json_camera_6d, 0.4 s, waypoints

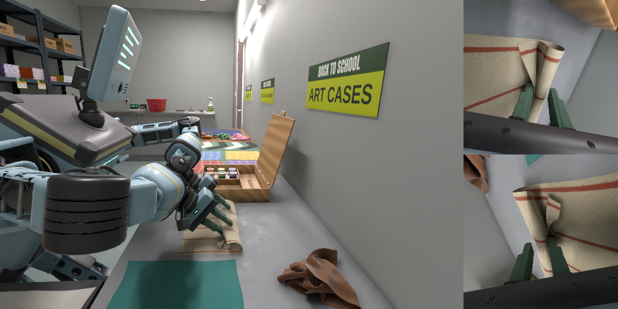R -21 208 698, 74 59 33, -65 75 13, 25. L -26 184 801, 76 64 10, 65 -75 -14, 25. Base. Camera 398, 2 -97 -23
{"right": {"position": [-0.021, 0.208, 0.698], "rotation": [0.166, 0.314, -0.935, -0.652, 0.746, 0.135], "gripper": 0.025}, "left": {"position": [-0.026, 0.184, 0.801], "rotation": [0.016, -0.167, 0.986, 0.650, -0.747, -0.137], "gripper": 0.025}, "base": [0.000, 0.000, 0.000]}

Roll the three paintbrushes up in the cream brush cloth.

{"right": {"position": [-0.029, 0.208, 0.698], "rotation": [0.173, 0.317, -0.933, -0.666, 0.735, 0.126], "gripper": 0.025}, "left": {"position": [-0.034, 0.184, 0.800], "rotation": [0.010, -0.161, 0.987, 0.667, -0.734, -0.126], "gripper": 0.025}, "base": [0.000, 0.000, 0.000]}
